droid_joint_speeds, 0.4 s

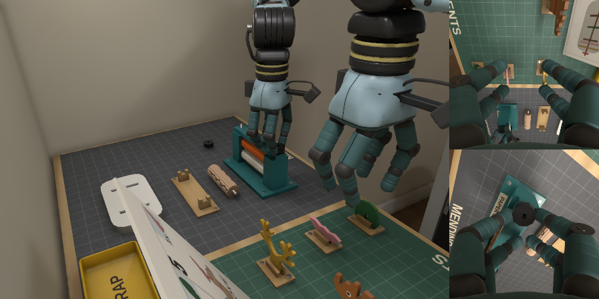R joints 58 34 -88 110 59 -84 27, 369 -76 109, 0 0 -100, 64 77 0, 22, tips 19 -19 131, 19 19 131, -19 10 129, -19 -10 129. L joints 45 62 -63 134 -114 93 85, 336 201 191, 0 0 -100, 94 33 0, 39, tips 18 28 131, 19 -27 131, -19 -28 131, -19 28 131. Torso joints 815. Base. Camera 534 510 411, -11 -88 -46, -99 14 -3

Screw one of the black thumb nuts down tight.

[-0.34, 0.03, 0.29, 0.15, -0.22, -0.20, 2.17, 0.93, 0.000, -0.003, 0.000, 0.000, 0.007, 0.001, 0.000, 0.002, 0.001, 0.000, -0.001, 0.001, 0.00, 0.00, 0.00, 0.00, 0.00, 0.00, 0.00, 0.65, 0.000, 0.000, 0.000, 0.000, 0.000, 0.000, 0.000, 0.000, 0.000, 0.000, 0.000, 0.000, 0.000, 0.000, 0.000, 0.000]
